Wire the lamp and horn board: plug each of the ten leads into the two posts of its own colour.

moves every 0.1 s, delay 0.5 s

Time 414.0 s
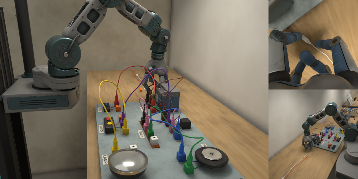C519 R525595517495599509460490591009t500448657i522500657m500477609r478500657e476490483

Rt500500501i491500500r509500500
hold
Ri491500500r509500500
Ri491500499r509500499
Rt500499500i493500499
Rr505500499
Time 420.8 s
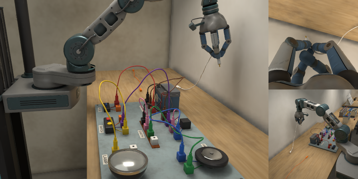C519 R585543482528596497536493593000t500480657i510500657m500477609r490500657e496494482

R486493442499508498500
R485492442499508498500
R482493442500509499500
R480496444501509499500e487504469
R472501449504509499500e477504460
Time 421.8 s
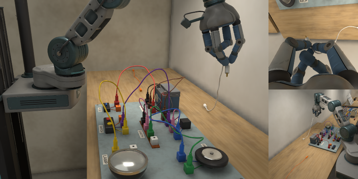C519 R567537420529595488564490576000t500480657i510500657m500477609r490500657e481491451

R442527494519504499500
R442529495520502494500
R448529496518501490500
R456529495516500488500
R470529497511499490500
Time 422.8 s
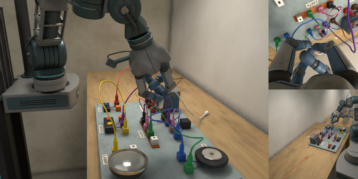C519 R518560406541585533568447551000t500480657i510500657m500477609r490500657e444484426

R500511500
hold
hold
R500500501
hold
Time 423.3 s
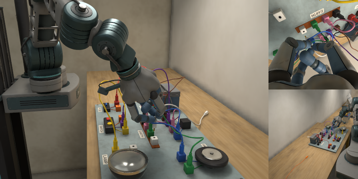C519 R516574406544583535566444550000t500480657i510500657m500477609r490500657e444487422

R500500500
hold
hold
R501502501
R502505502
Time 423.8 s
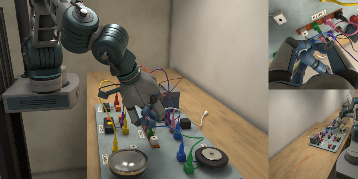C519 R516575406543583535566444550000t500480657i510500657m500477609r490500657e444487422

R502507502
R501507501
R500506501
R500506501
R500504500
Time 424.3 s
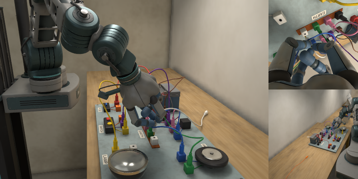C519 R516576406543583535566444550000t500480657i510500657m500477609r490500657e444487422

hold
Rt500500501
hold
hold
R499501500501500499500
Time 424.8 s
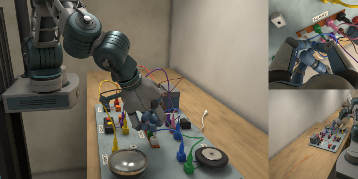C519 R517579407543583535566444550000t500480657i510500657m500477609r490500657e446488422

R498502499503500497500t500499500
R497503498504500496500
R497504497504500495500
R498506498503500496500t500499500
R498509499t500499499
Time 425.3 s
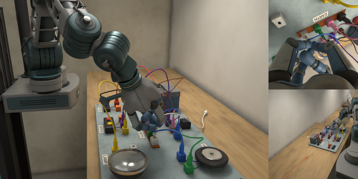C519 R517579407544583535566444550000t500480658i510500657m500477609r490500657e446488421

R499511500
R500513500i497500499r504500498
R500514500t500500501i495500498r506500497
R500515500i493500496r508500495
R500510501t500501501i489500494r511500494
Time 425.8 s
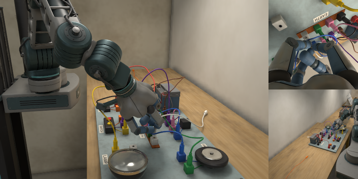C519 R516581406549578539562437547000t500480657i509500657m500477609r491500657e444491417

R500509500i487500493r513500493
Rt500502500i485500492r516500492
hold
Rt500500499i503500500r497500500
Ri509500500r491500500
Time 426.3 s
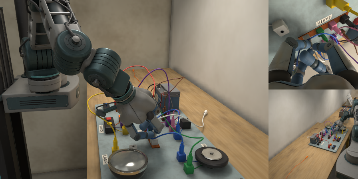C519 R516585406550577539561437547000t500479658i510500657m500477609r490500657e445493416

Ri509500500r491500500
Rt500500499i509500499r491500499
Rt500499501i508500500r492500500
Rt500498502i503500500r497500500
Rt500497503i500500501
Rt500496503i498500500r502500500
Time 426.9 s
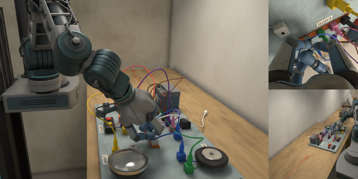C519 R515587406549578540562437547000t500481656i517500657m500477609r483500657e445493415

Rt500495503
Rt500494503
R501502501i499500500
Rt500493502
Rt500493501
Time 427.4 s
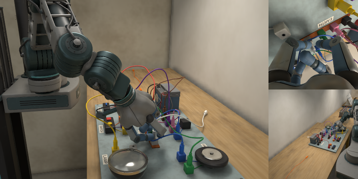C519 R515586406549578539562437547000t500481658i522500657m500477609r478500657e445493415

Rt500492500
R498499499
R495493496t500493501
R489484490t500496502
R484474486t500503501
R482462486500505503500t500506499i501500500r499500500
R484452488501511508500t500505499
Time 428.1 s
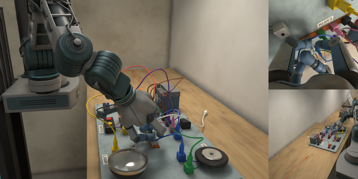C519 R515586406549578539562437547000t500478657i521500657m500477609r479500657e445493416

R491444495501518513500t500503499
R498441500500525516500r499500501e492476536
R505443506500530516500
R510448511501532515500
R520458520502533514500
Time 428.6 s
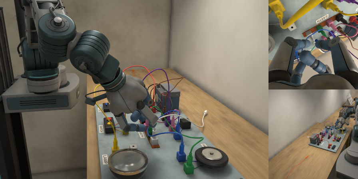C519 R508570400548580536569440541000t500478658i521500657m500477609r479500657e438487420

R529468529504535512500
R537480537505535509500
R541491542506534507500
R543498544506533506500
R543499545505532505500
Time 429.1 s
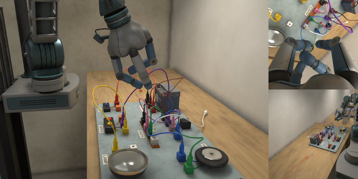C519 R511542403537592514593463495000t500480657i521500657m500477609r477500658e438477439

R543499545505531504500
R543500544505531503500
R543504543504532503500
R542509543504533504500
R540520541503534504500
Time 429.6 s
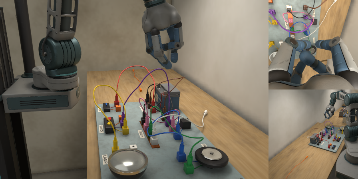C519 R532537424529596503575479438000t500480657i522500657m500477609r477500658e450475455

R536532536503534505500
R530542529502531507500
R524550523502528508500
R519555518501527507500
R517555515500525507500
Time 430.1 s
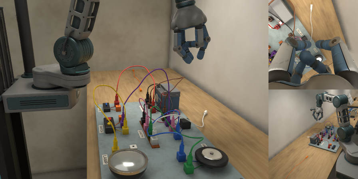C519 R554541447521598496527490404000t500480657i522500657m500477609r477500658e470478468

R514550513499522506500e535530509
R512543511499518505500e529529507
R508531507499514504500e521523506
R506521506499509502500
R504511504499504501500
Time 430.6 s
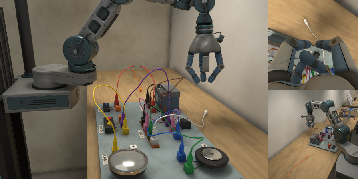C519 R566567460504600492476493403000t500480657i522500657m500477609r477500658e494490477

R501504501
hold
hold
Rt500495500
Rt500480500
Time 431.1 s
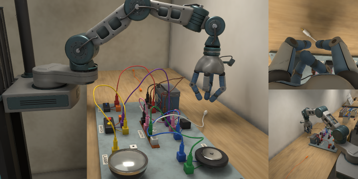C519 R570582464495599491455489411000t500480657i522500657m500477609r477500658e505501481

Rt500480500
Rt500478500
Rt500485500
Rt500490500
hold
